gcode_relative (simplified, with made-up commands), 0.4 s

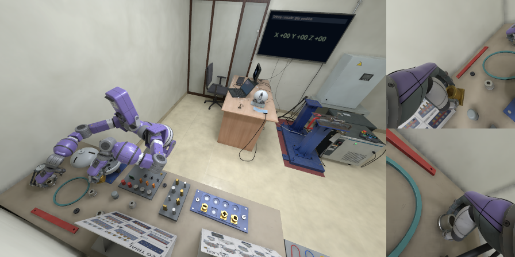R 727 -220 28, -3 -31 -95, 100 -9 0, 37, tips 15 21 124, 24 72 126, 6 72 125, -10 40 66. L 531 204 243, 1 0 -100, -100 0 -1, 28, tips 16 -25 124, 24 -68 125, 6 -68 125, -11 -43 56. Base. Camera 624 868 1000, -66 -40 -63, -56 83 6

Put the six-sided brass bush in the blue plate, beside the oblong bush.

T1 G91 G1 X0.0 Y0.0 Z0.0 A0.0 B0.0 C0.0 S14.3
T1 M100 (thumb) 1.9 16.6 -5.7
T1 M100 (index) -0.9 -6.0 -2.8
T1 M100 (middle) 0.0 -6.1 -3.8
T1 M100 (ring) 0.0 0.1 -2.2
T2 G91 G1 X0.0 Y0.0 Z0.0 A0.0 B0.0 C0.0 S13.2
